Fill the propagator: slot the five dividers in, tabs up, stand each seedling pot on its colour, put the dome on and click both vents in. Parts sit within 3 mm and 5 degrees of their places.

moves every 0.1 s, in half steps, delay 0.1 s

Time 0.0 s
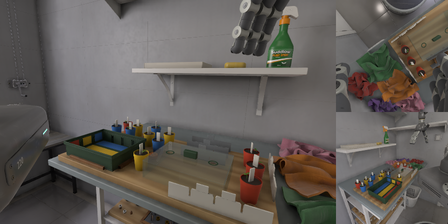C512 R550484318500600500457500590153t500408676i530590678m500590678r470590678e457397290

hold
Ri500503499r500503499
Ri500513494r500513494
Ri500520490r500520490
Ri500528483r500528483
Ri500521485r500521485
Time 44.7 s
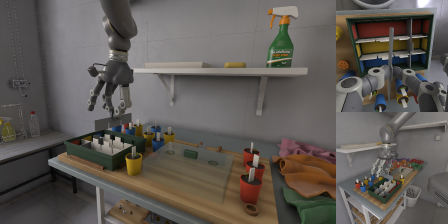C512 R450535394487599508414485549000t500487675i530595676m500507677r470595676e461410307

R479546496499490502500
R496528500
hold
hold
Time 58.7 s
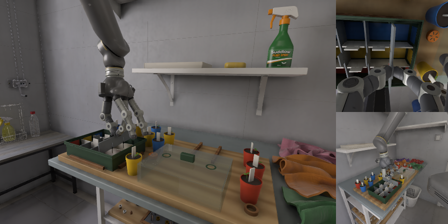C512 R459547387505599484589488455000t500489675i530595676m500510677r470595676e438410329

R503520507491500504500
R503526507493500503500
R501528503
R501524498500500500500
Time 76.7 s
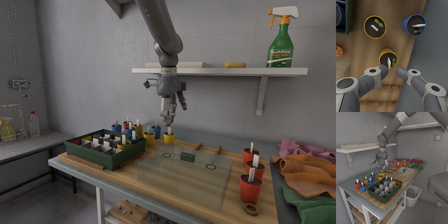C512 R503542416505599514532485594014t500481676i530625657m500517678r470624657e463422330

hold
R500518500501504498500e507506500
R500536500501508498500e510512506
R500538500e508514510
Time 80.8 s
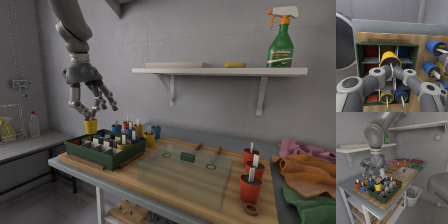C512 R430535402506599510545488589000t500489675i530594676m500509677r470595676e428403319

R502514501502502501500
R500530500502504501500
R500540500
R500540500
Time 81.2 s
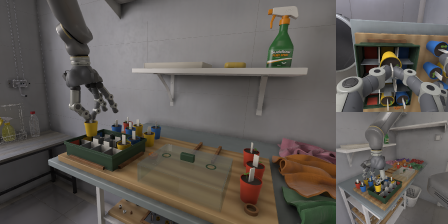C512 R430539402506599511546488588000t500489675i530594676m500509677r470595676e429404322

R500538500
R500534500
R500528500
R500520500
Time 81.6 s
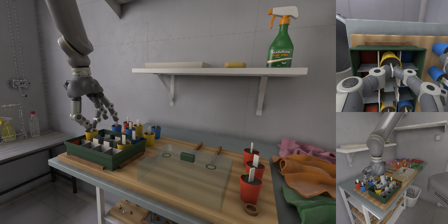C512 R430547402506599511546488588000t500489675i530594676m500509677r470595676e430407328

R499510497
hold
hold
hold
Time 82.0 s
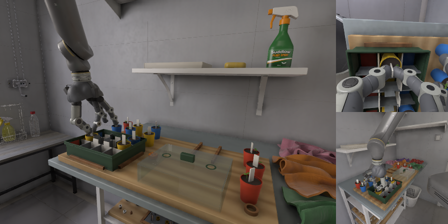C512 R430549402506599511546487588000t500489675i530594676m500509677r470595676e430407328

Rt500508497m500488495
Rt500503499m500496498
Rt500499500m500501500
Rt500498500m500502500
Rt500497500m500503500
Rt500496500m500504500
Rt500495500i500514493m500505500r500515492
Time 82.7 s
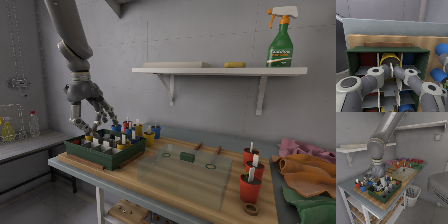C512 R430549402506599511546487588005t500485676i530594676m500513678r470595676e430407328

Ri500517491r500519489
Rt500497500i500521488r500519489
Rt500498500i500515490r500516489
R500496500i500512491r500511491
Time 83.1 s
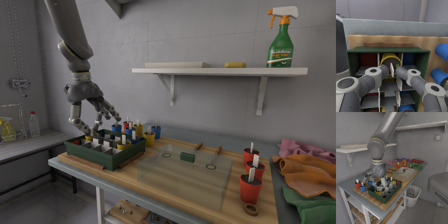C512 R430549402506599511546487588013t500481676i530616664m500517678r470617663e430407328

R502476501i500508493r500507494
R506456506i500506495r500505496
R531450526500496500500
R559458553500494500500
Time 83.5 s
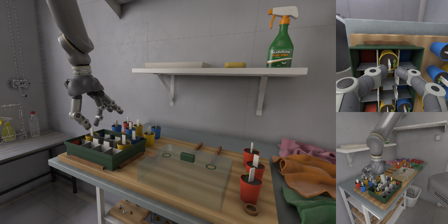C512 R432541405506599511545487588013t500481676i530624657m500517678r470624658e431406325

R580478572503494499500
R589494580503492499500
R591500581503492499500
R585504575504494498500
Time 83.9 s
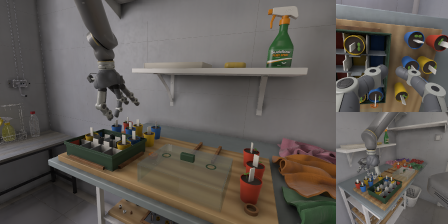C512 R451538422505599513540486591013t500481676i530625657m500517678r470625657e441413333

R560516552504496498500
R531522529
R514516511501498498500
hold
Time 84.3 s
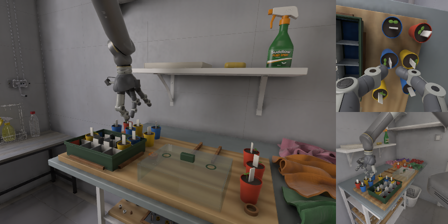C512 R460542430506599514538485591013t500481676i530625657m500517678r470625657e446419339

hold
hold
R500518500503504499500
R500536500
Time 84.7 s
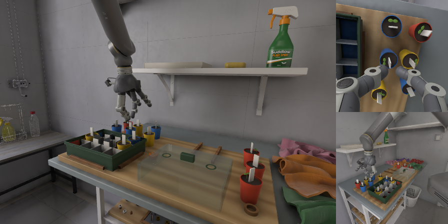C512 R460544430506599515539484591013t500481676i530625657m500517678r470625657e446419339

R498538499500504500500
R500528500500502500500
R500514500
hold
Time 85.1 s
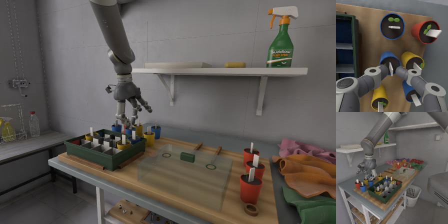C512 R460550430507599515540484590013t500481676i530625657m500517678r470625657e446422342

hold
R500502500t500504500m500496500
hold
Rt500504500m500496500
Rt500504500m500495500
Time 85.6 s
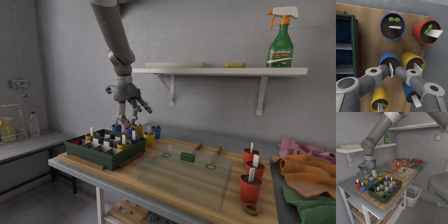C512 R460550430507599515540484590007t500483676i530625657m500514678r470625657e446422342

Rt500504500
Rt500504500m500495500
R498496499t500502500m500496500
R498490499t500503498i500498502m500494497r500498502
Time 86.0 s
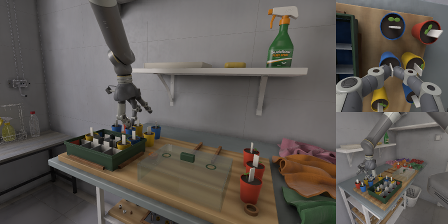C512 R460550430507599515540484590000t500487676i530625657m500510678r470625657e446422342

R500474500t500507497i500493506m500488494r500494505
R500452500t500511495i500493506m500484491r500493506
R499432497i500492506r500493506
R495424490t500511495i500492506m500484493r500492506e492468464
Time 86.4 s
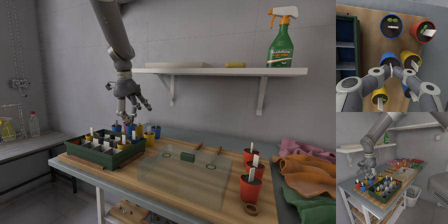C512 R460543430507599515540484590000t500487675i530619662m500508677r470619662e445418338

R480430464499502502500i500492506r500492506
R464448437496504502500i500492505r500492506
R451476417494506501500i500492505r500492505
R448502413494508501500i500492505r500494504
